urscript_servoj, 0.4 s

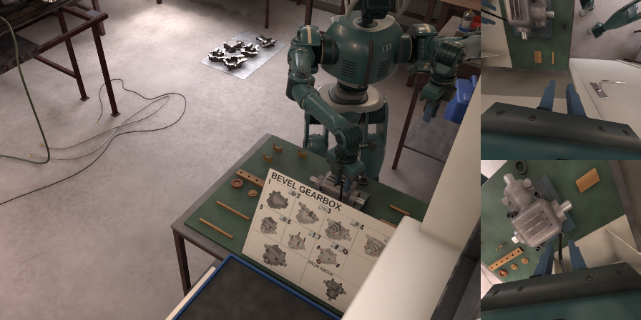R joints 99 11 -96 36 -78 96 -100, 624 -150 1072, -4 6 -100, 82 58 0, 29. L joints 124 14 -99 56 -62 107 -91, 523 99 1258, 0 0 -100, -70 71 0, 22. Torso joints 426. Base. Camera 1645 -454 2157, -72 -1 -69, 0 100 -1
servoj([1.7335, 0.1972, -1.6671, 0.6337, -1.3529, 1.6775, -1.7460]) # right
rq_move(189) # right
servoj([2.1604, 0.2402, -1.7323, 0.9841, -1.0842, 1.8701, -1.5962]) # left
rq_move(204) # left
set_torso([0.426])
set_base([0.000, 0.000, 0.0000])

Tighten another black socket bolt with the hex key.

servoj([1.7336, 0.2031, -1.6652, 0.6384, -1.3508, 1.6780, -1.7521]) # right
rq_move(219) # right
